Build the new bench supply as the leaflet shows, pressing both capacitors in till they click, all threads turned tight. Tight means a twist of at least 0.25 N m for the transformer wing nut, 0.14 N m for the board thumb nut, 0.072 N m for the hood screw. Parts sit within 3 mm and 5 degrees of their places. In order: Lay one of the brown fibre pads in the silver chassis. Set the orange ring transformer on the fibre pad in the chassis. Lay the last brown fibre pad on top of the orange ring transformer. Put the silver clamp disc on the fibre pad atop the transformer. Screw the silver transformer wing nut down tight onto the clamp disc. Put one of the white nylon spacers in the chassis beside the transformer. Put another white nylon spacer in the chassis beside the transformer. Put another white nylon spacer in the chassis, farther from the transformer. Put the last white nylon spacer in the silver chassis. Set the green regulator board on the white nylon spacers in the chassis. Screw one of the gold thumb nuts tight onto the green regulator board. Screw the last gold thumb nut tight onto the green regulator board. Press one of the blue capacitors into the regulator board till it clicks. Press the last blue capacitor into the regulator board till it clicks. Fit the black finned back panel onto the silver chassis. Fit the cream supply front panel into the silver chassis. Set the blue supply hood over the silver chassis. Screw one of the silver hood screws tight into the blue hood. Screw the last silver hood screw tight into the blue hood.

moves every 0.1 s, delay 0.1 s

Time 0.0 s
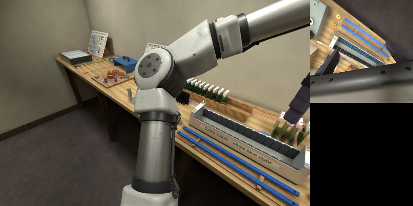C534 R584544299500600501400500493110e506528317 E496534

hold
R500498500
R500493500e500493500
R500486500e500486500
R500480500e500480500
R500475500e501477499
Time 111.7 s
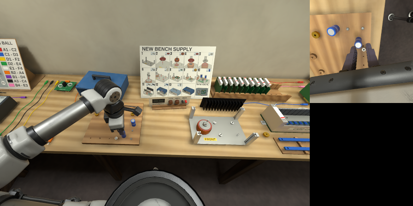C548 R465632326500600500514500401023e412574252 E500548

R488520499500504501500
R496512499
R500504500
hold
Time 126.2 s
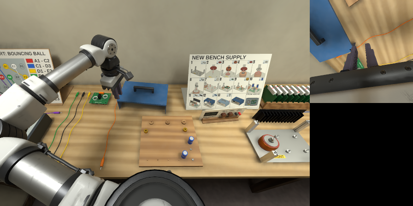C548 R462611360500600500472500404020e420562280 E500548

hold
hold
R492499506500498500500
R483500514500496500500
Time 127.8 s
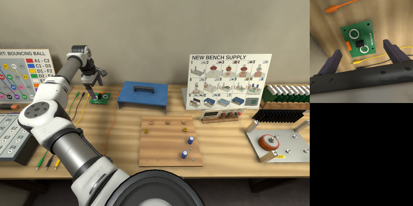C548 R421633393499600500491500400104e431574302 E500548

hold
hold
R500500500
hold
hold
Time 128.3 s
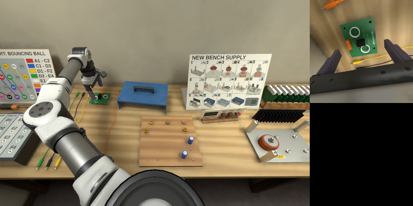C548 R421635393499600500492500400104e432576303 E500548

R500506501
R500513501500501500500
R500522501
R500527500
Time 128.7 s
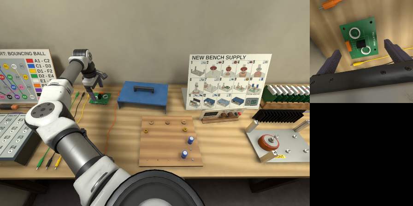C548 R421638394499600500491500400104e432577303 E500548

R500527500
R500521500
R500512500
hold
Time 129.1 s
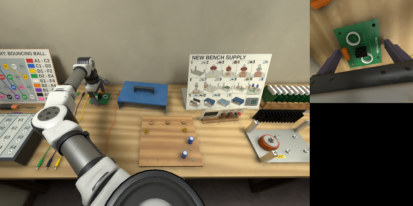C548 R421648394499600500491500400104e432582304 E500548

hold
R500500500500500500475
hold
hold
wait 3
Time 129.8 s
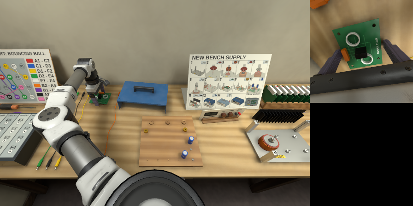C548 R421649394499600500491500400093e432582304 E500548

hold
hold
R500492500
R501483500
R505469498
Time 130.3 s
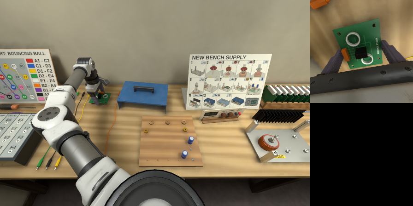C548 R421647394499600500491500400089e432582303 E500548

R512460494
R524457489
R535460484
R544467480
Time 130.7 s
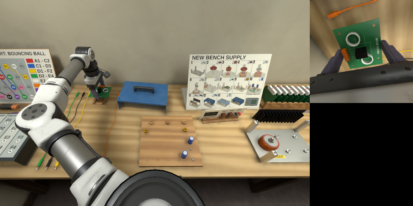C548 R427632391498600500491500400089e430574300 E500548

R548473478
R552479477
R553482476e494494488
R554486475
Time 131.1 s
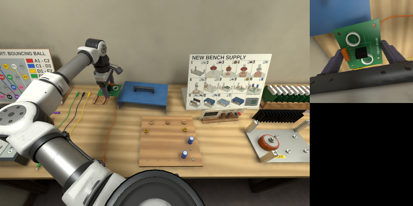C548 R447621382498600500491500400089e426568294 E500548

R554488475
R555491476
R555492476500500499500
R556493475
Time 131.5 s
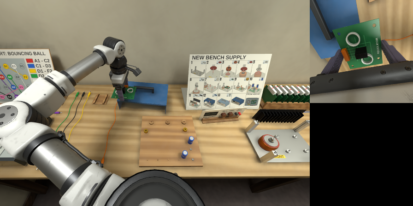C548 R468617372498600500492500400089e425565292 E500548

R555494475
R556495475
R555496476
R555497475
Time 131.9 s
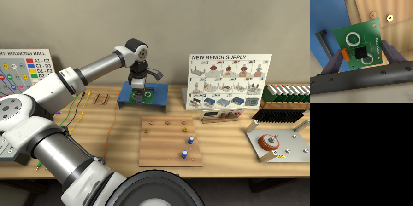C548 R493614360499600501492501400089e428562296 E500548

R555497475
R555498475
R555499476
R555500476
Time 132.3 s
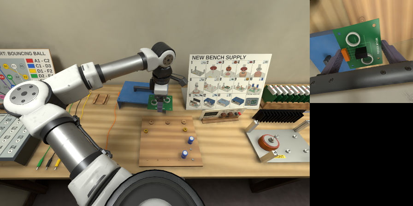C548 R512614351499600501492500400089e434559303 E500548

R555500475
R555500475
R554501475
R553502476e540498529
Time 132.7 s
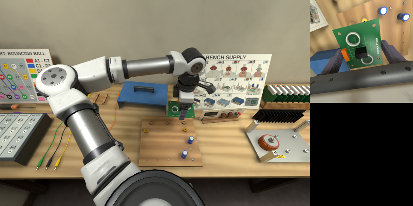C548 R535614341499600501492501400089e445556314 E500548

R550504477
R541505482
R529505487
R515503493
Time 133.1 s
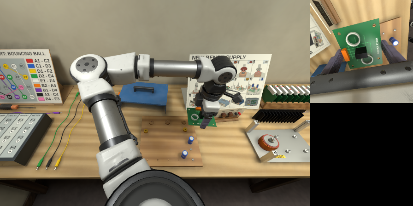C548 R553616332499600501491501400089e461555325 E500548

hold
R500500500
hold
hold
B499498500
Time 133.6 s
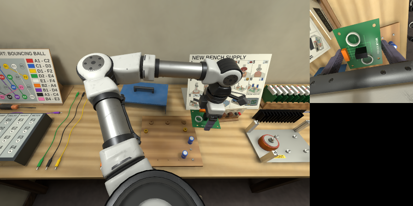C548 R555616331499600501492501400089e465555326 E500548

B498494500
B496487500
B493480500
B491473500
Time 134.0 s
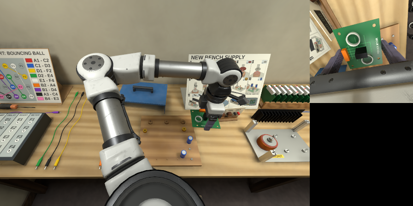C548 R555616331500600501492501400089e465555326 E500548

B489468500
B487463500
B486460500
B485457500
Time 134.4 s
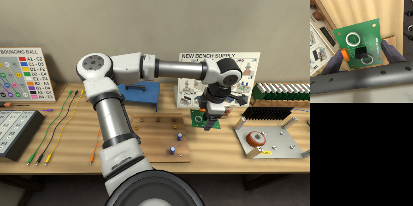C548 R555616331500600501492501400089e467555325 E500548

B485456500
B485456500
B486458500
B487461500
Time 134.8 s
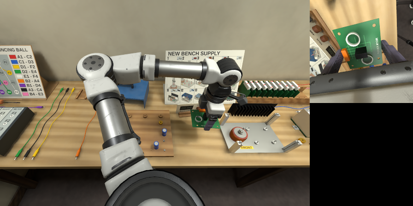C548 R555616331499600501492501400089e464555326 E500548

B488465500
B489470500
B491475500
B494481500
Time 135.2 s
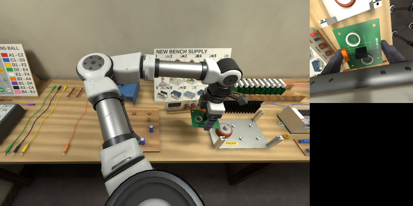C548 R555616331499600501492501400089e464555326 E500548

B496488500
hold
hold
hold
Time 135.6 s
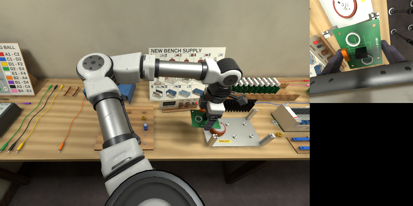C548 R555616331499600501492501400089e464555326 E500548

hold
hold
hold
hold
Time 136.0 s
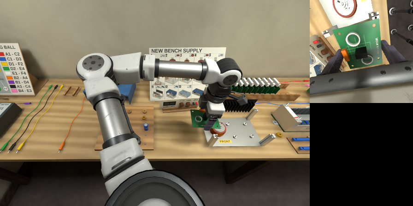C548 R555616331499600501492501400089e465555326 E500548

R501499500
R507495501500499500500
R515491501
R529494503500499500500
R540502504500498500500
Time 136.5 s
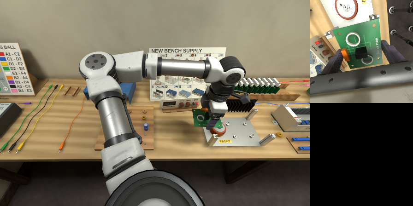C548 R558615331500600501492501400089e467554327 E500548

R548510505
R549515505500498500500
R549518504
R548521504501498499500
